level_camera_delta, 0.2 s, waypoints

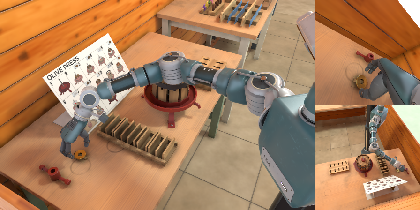R -300 789 624, 0 100 0, -69 1 -72, 54, tips 15 12 124, 24 81 126, 6 81 126, -10 40 66, -22 39 60. Base. Camera 838, 1 67 75, 100 -1 0

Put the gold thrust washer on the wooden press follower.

R500503500500500500501t500500500i500500500r500500500l500500500 B500500500
